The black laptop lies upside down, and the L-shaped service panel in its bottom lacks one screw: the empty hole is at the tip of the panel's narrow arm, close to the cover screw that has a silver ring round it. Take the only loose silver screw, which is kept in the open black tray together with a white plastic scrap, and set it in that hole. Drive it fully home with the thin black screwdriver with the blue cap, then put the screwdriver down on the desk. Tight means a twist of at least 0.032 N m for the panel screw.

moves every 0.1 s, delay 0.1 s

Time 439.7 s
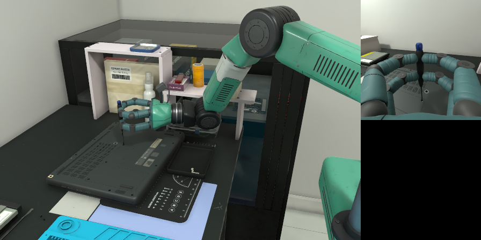C526 R456592447400500496496500600005t519489630i518510630m482510629r482489630e547529418

R500502499500515500500
R500502499500517500500
R500502499500519500500i500482487m500481487r500521485
R500502499500520500500
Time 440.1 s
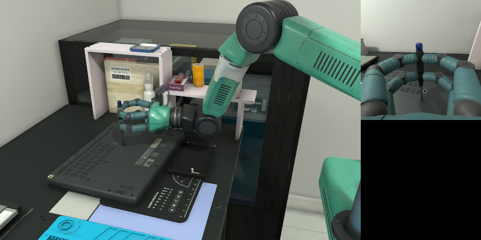C526 R456592447401500517517500599005t519489630i518510630m482510630r482489630e543525413

R500502498500521500500
R500502498500521499500
R499502499500521499500
R500502499500521500500
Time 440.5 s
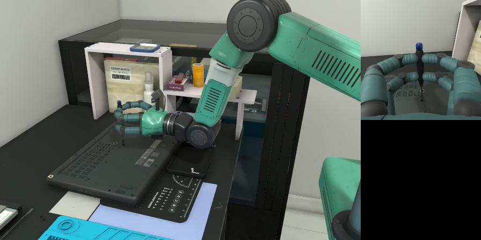C526 R456592448409500542542500591005t519489630i518510630m482510630r482489630e537523403

R500502499500521500500
R499502499500521500500
R499502499500521499500
R499502499500521500500
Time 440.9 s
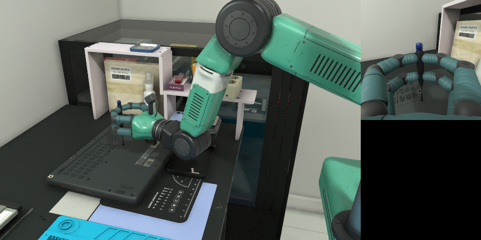C526 R456592448424500565565500576005t519489630i518510630m482510630r482489630e530523393

R500502499500521500500
R500502499500521500500
R499502499500521500500
R499502499499520500500
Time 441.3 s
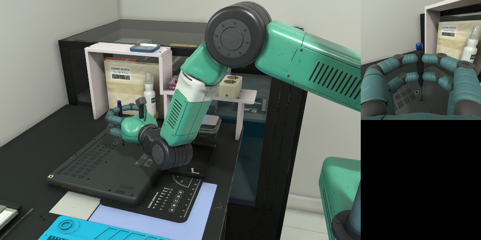C526 R457592449444499583583500556005t519489630i518510630m482510630r482489630e525526383

R499502499499520500500
R499502499500520500500
R499502499500521500500
R499502499500521500500
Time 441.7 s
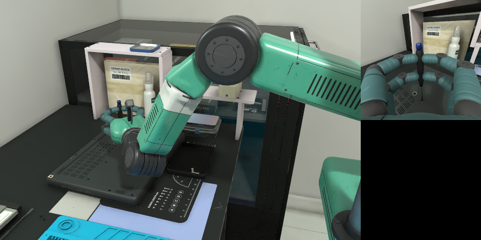C526 R457592449468499595595500532005t519489630i518510630m482510630r482489630e520531376

R499502499500521500500
R499502499500520500500
R499502499500519500500
R500502500499519500500
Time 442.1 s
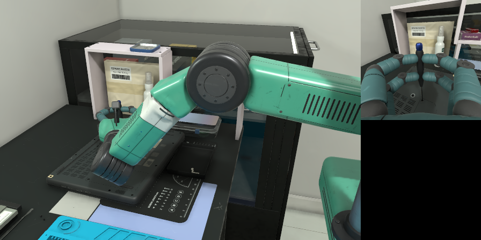C526 R457592448493499600600501507005t519489630i518510630m482510630r482489630e517542372

R500502501499517500500
R499502501500514500500
R500502500500509499500
hold
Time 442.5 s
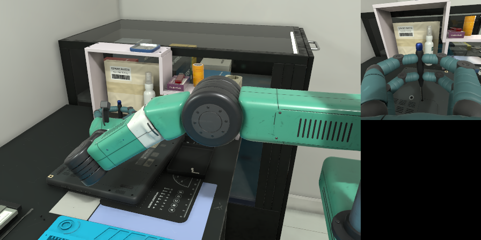C526 R458592449512500599599500488005t519489630i518510630m482510630r482489630e515557371

hold
hold
R500498500
R500495501500499500500
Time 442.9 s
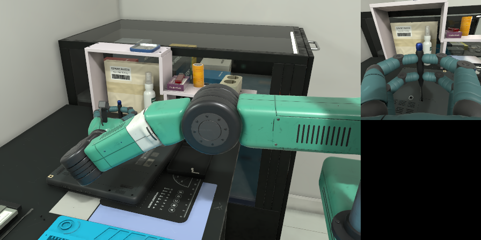C526 R458592449513500599599500487005t519489630i518510630m482510630r482489630e515558371

R500493501500494500500
R500493501501487500500
R501495500500481500500
R501497500500476500500
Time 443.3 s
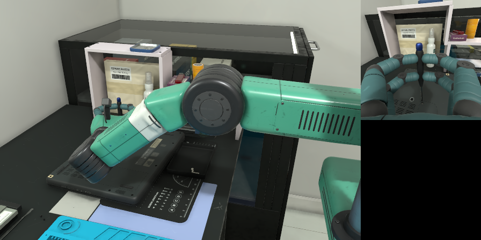C526 R457590449499499600600500501005t519489630i518510630m482510630r482489630e516544372

R502497500500473500500
R502498501500470500500
R502499501499469500500
R502499501499468499500
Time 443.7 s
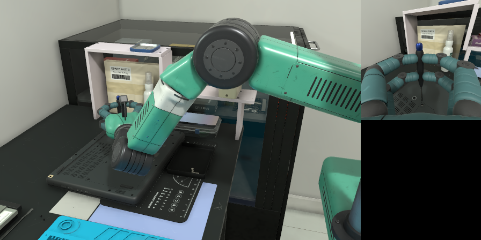C526 R457588449461499592592500539005t519489630i518510630m482510630r482489630e522527378

R501499500500467499500
R501500501500467500500
R501501501500467500500
R500500501500466500500
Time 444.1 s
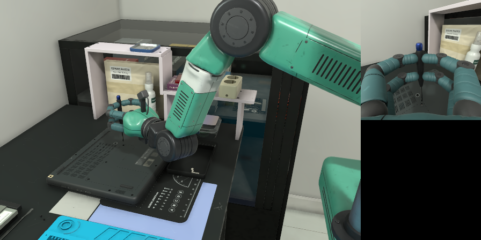C526 R456588448426500567567500574005t519489630i518510630m482510630r482489630e531520391

R501499501500466500500
R501499502500466500500
R500500502500466500500
R500500502501466500500t500511492i501482488r500521484
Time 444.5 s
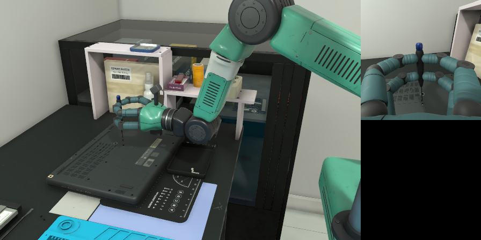C526 R456588447404500529529501596005t519489630i518510630m482510630r482489630e541520407

R500501502501470500500
R501500503501476501500
R500500502500484500500
hold
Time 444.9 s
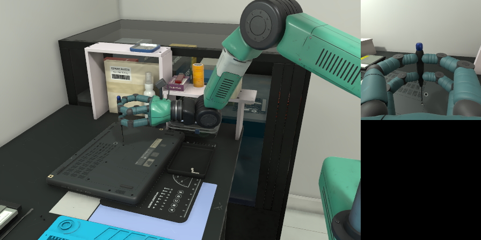C526 R456588447400500497497501600005t519489630i518510630m482510630r482489630e548526417

R500500500500497500500
hold
hold
R499504500
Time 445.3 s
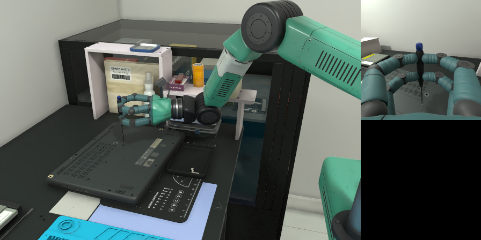C526 R456588447400500494494501600005t519489630i518510630m482510630r482489630e548527418

R499508500
R499509500
R500507500
R500505500
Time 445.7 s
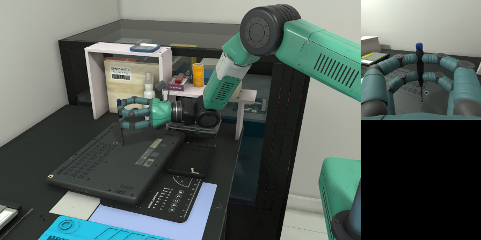C526 R456591447400500494494501600005t519489630i518510630m482510630r482489630e548529419

R500504500500501500500
R501503500501505500500
R501502499500510500500
R500502499500514500500
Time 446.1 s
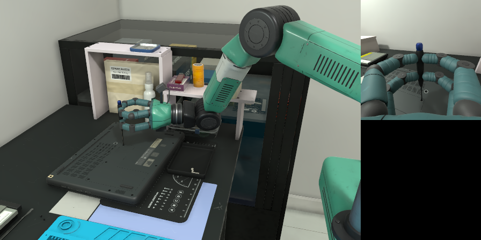C526 R456592447400500500500500600005t519489630i518510630m482510630r482489630e547528417

R500502499500517500500
R500502499500519500500
R500502499500521499500
R500502499500521499500
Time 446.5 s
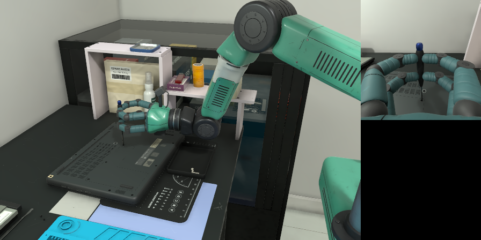C526 R456592447402499520520500598005t519489630i518510630m482510630r482489630e543525413

R500502499500521500500
R500502499500521500500
R500502498500521500500
R500502498500521499500
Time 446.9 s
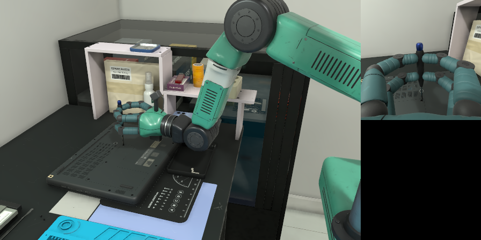C526 R456592448413500548548500587005t519489630i518510630m482510630r482489630e535522401

R499502499500521499500
R499502499500521500500
R499502499500521500500
R500502499500521500500
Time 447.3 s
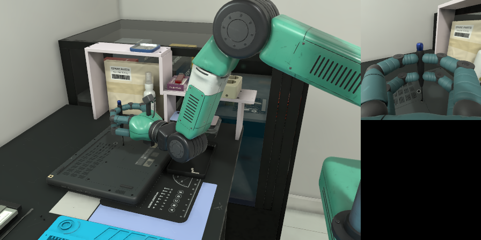C526 R456592448429499570570500571005t519489629i518510630m482510630r482489629e529523391

R500502499500521500500
R500502499500521500500
R499502499499521499500
R499502499499521499500
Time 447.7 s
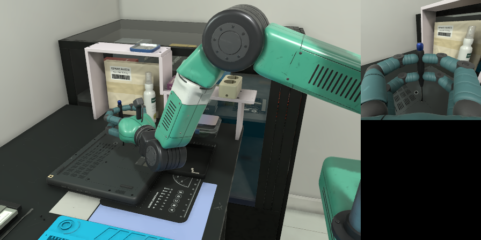C526 R457592449450500586586500550005t519489629i518510631m482510630r482489629e523527381

R499502499500520500500
R499502499500520500500
R499502499500521500500
R499502499500521500500
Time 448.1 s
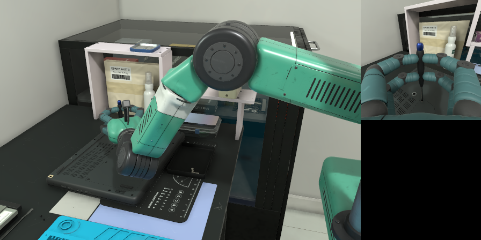C526 R457592449474500597597500526005t519489629i518510631m482510630r482489629e519534375

R500502500500520500500
R500502500500519500500
R500502500500519500500i501481487m501480486r501520486
R499502500500517500500
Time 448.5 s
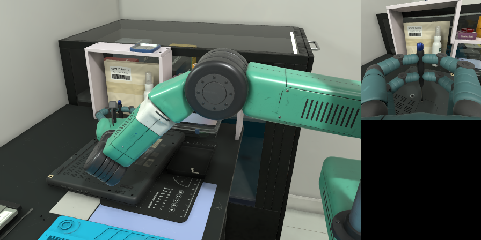C526 R458592449499500600600501501005t519489629i518510631m482510630r482489629e516546372

R499502500499515500500
R500502500499509499500
R500502500500504499500t499510494i501481486m501480485r501520486
hold
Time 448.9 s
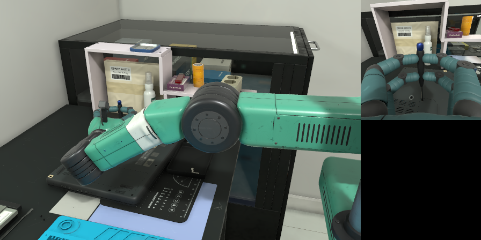C526 R458592449513500599599500487005t518489629i518510631m482510630r482489629e515558371

hold
hold
R501498501
R500495501500499500500
R500493501500494500500
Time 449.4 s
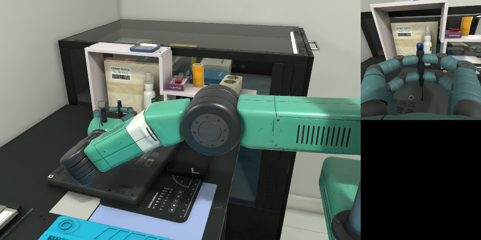C526 R458592449513500599599500487005t517489629i518510631m482510630r482489629e515557371

R500493500500487500500
R502495500500481500500
R502497500500477500500
R502498501500473500500
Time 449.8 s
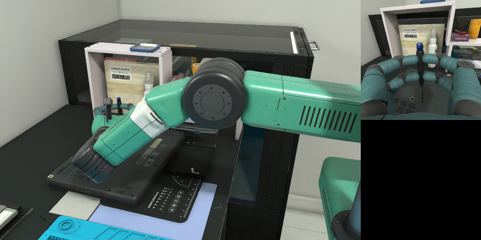C526 R457589449495499600600500505005t517489629i518510631m482510630r482489629e518538373

R502498501500471500500
R502498501499469500500
R502499500499468500500
R502499500500466500500
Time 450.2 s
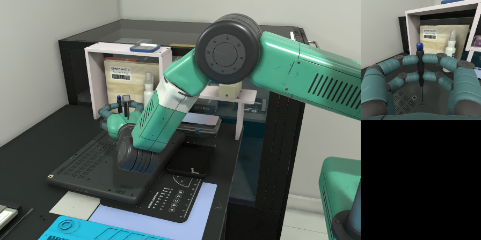C526 R457588449457500590590500543005t517489629i518510631m482510630r482489629e524524380

R501500501500466500500
R501500502500466499500
R500500501500467500500
R501500501500467500500
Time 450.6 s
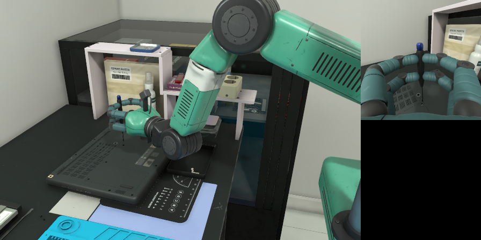C526 R456588448426500567567500574005t517489629i518510631m482510630r482489629e531519391

R500500501500466500500
R501499503501466500500
R500500503501466501500
R500501503501469500500t501510495i500481485m500480484r500520487
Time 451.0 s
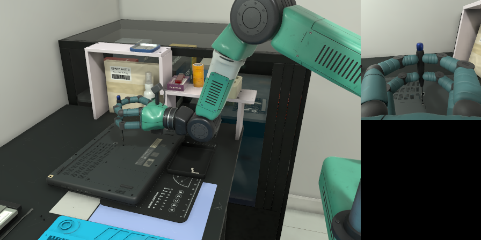C526 R456588447403500524524501597005t517489629i518510631m482510630r482489629e544521411

R500501502501476500500
R501500501501484500500
R500499500500492500500
R500500501500497500500
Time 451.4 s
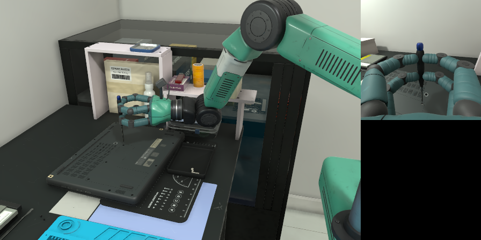C526 R456588447400500496496500600005t518489630i518510631m482510630r482489629e548526418

hold
hold
R499504499
R499508499
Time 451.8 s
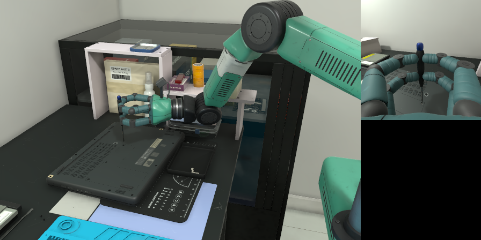C526 R456588447400500494494500600005t518489630i518510631m482510630r482489629e548527418

R499509499
R499507500
R500505500
R500504500
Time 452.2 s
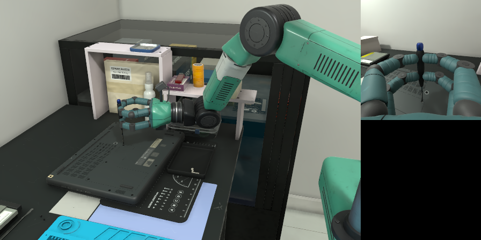C526 R456592447400500494494500600005t518489630i518510631m482510630r482489629e547529419

R501502500500505500500
R501502500500510500500
R500502499500515500500
R500502499500517500500t500509495i500480484r500519488
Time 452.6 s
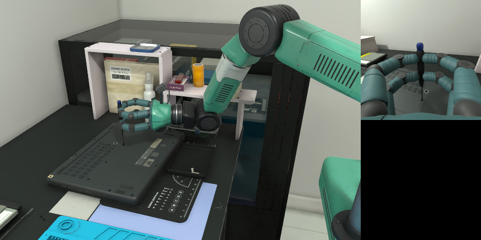C526 R456592447400500502502500600005t518489630i518510631m482510630r482489629e546527416

R500502499500519500500
R500502499500520499500
R499502499500521499500
R500502499500521500500
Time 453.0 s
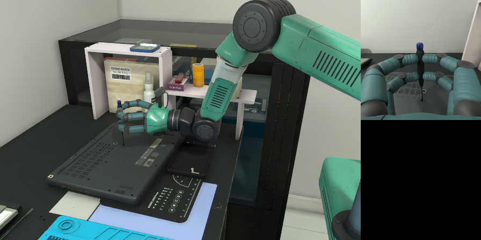C526 R456592447404500527527500596005t518489630i518510631m482510630r482489629e540523408

R500502499500521500500
R500502499500521500500
R499502498500521499500
R499502498500521499500
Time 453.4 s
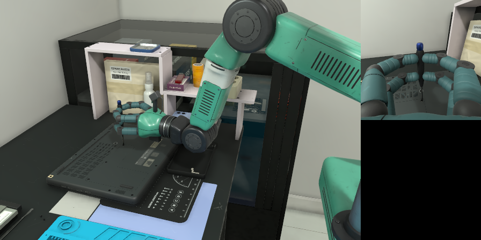C526 R456592448414499551551500586005t518489630i518510631m482510630r482489629e533522398

R499502499500521500500
R499502499500521500500
R499502499500521500500
R500502499499521500500
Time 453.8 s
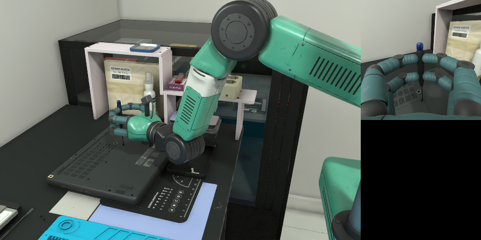C526 R456592448431499572572500569005t518489630i518510631m482510630r482489629e527524388

R500502499499520500500
R499502499500520500500
R499502499500521500500
R499502499500521500500
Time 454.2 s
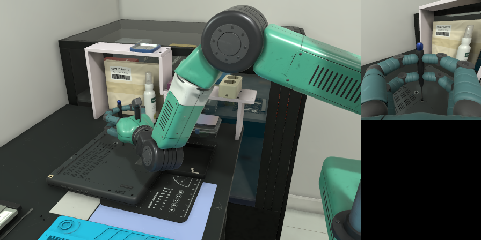C526 R457592448452499588588500548005t518489630i518510631m482510630r482489629e522528379

R499502499500521500500i500480483m500479483
R499502500500520500500
R499502500500520500500
R500502500500520500500
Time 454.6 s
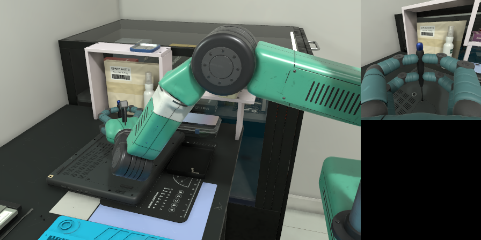C526 R457592449478499597597501522005t518489630i518510630m482510630r482489630e518536374

R500502500500520500500
R499502500499519499500
R499502500499517499500
R499502500500514500500
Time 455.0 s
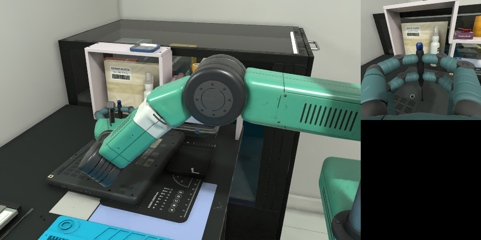C526 R458592449503500600600500497005t518489630i518510630m482510630r482489630e516551372

R500502500500509500500
hold
hold
hold
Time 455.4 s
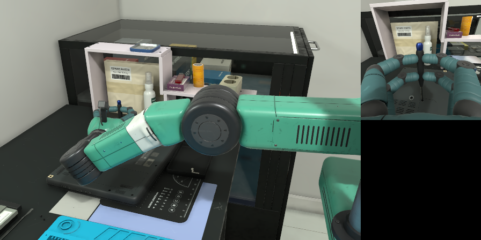C526 R458592449513500599599500487005t518489630i518510630m482510630r482489630e515559371

R500498500
R500495501500499500500
R500493501501494500500
R501493501501487500500
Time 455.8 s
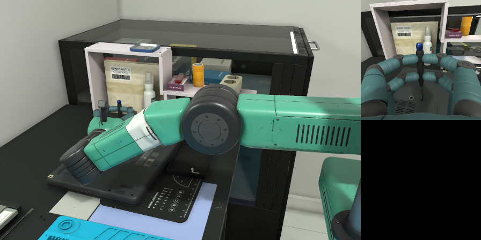C526 R458591449512500599599500488005t518489630i518510630m482510630r482489630e515554371

R501495500500481500500
R501496500499476500500
R502498500499473500500
R503498501500470500500
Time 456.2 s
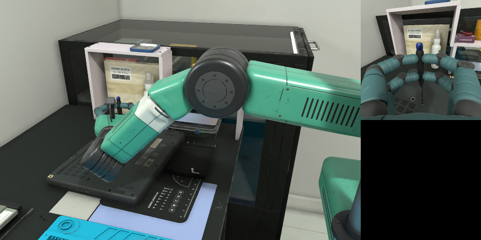C526 R457589449486500599599500514005t518489630i518510630m482510630r482489630e519534374

R502499500500469500500
R501499500499468500500
R501499500499467500500
R502500501500467500500
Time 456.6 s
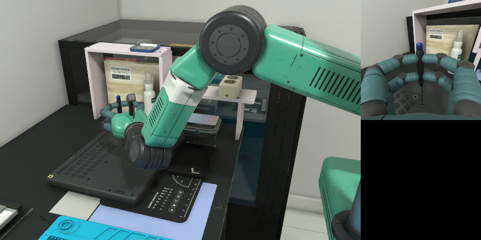C526 R456588449447500585585500553005t518489630i518510630m482510630r482489630e526522384

R501500501500467500500
R500500501500466500500
R501500502500466500500
R501500502501466500500
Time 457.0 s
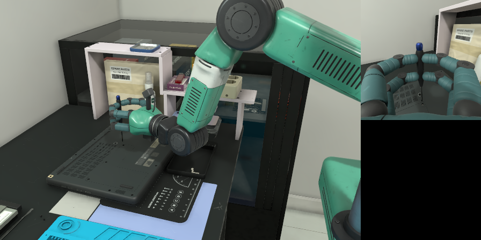C526 R456588448416500554554501584005t518489630i518510630m482510630r482489630e536519399

R500500502501466500500
R500500502501466500500
R501500502501470500500
R501500502501476500500
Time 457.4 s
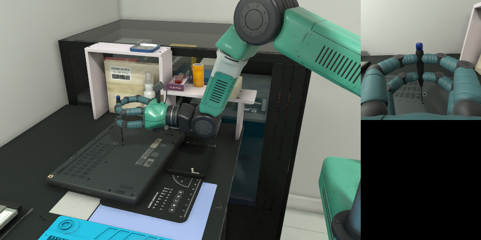C526 R456588447401500513513501599005t518489630i518510630m482510630r482489630e546523414

R500500501501484500500
R500500501500491500500
hold
hold
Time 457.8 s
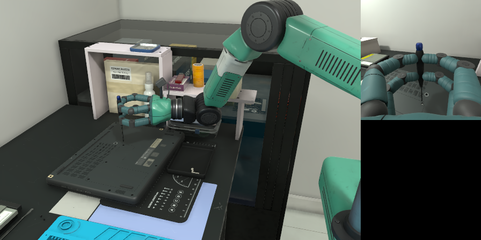C526 R456588447400500494494501600005t518489630i518509630m482510630r482489630e548527418

hold
R499504500
R499508500
R499510500
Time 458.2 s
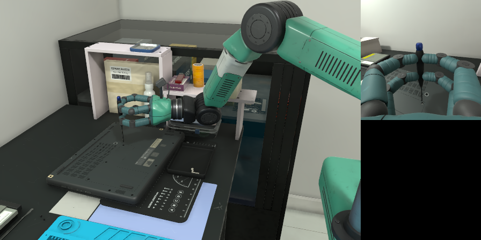C526 R456590447400500494494500600005t518489630i518509630m482510630r482489630e548528418

R500507500
R500505500
R500504500
hold
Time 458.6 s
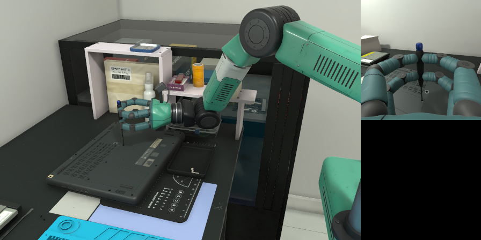C526 R456592447400500494494500600005t518489630i518509630m482510630r482489630e547530419

hold
R500503500
R501503500500501500500
R501503500500504500500
R500503500500507500500
R500503500500510500500
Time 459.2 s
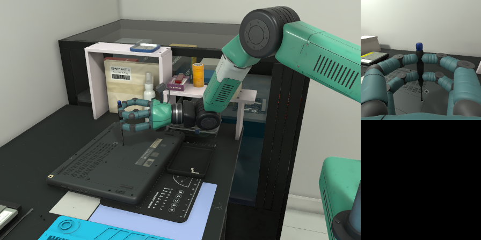C526 R456592447400500497497500600005t518489630i518510630m482510630r482488630e547529418

R500503499500513499500
R500503499500514499500
R500503499500514499500
R500503500500514500500
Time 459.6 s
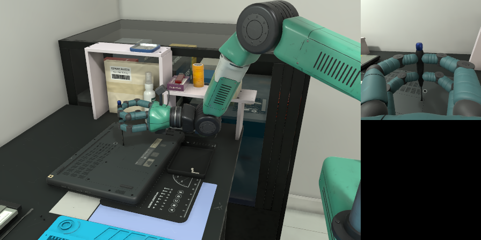C526 R456592447401500513513500599005t518489630i518510630m482510630r482488630e544525413

R500503499500515500500
R500503499500515500500
R500503499500515499500
R500503499500515499500t500510494i500481485m500480485
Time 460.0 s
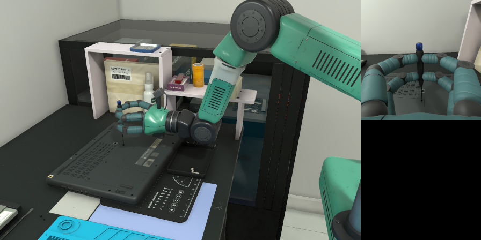C526 R456592448405499531531500595005t518489630i518510630m482510630r482488630e539523407

R500503499500515500500
R500504499499515500500
R500503499499515500500
R500503499500515499500
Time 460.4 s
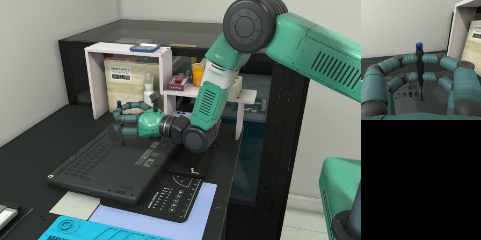C526 R456592448413499549549500587005t518489630i518510630m482510630r482489630e534523400

R500503499500515499500
R500503499500515499500
R500503499500514500500
R500503500500513500500
